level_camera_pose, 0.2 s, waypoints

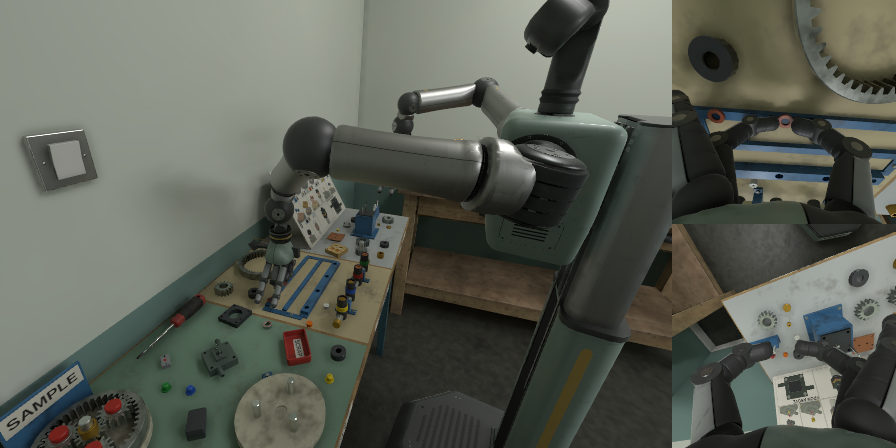R 245 378 1179, 0 100 1, -55 1 -84, 22, tips 0 -21 129, 23 102 129, 0 19 130, -23 102 129. L -138 543 757, 0 100 -1, 31 1 95, 12, tips 0 17 130, 23 -102 130, 0 -13 132, -23 -99 133. Base. Camera 553, 1 42 91, 100 -3 0
R561594545500600501445501416022t500500500i500500500m500500500r500500500 L466636439500600499531501595012t500500500i500500500m500500500r500500500 B500500500

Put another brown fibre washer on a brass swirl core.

R561595545500600500446501416022t500499500 L466636439500600499531501595010t500500498i500502502m500502498r500499499
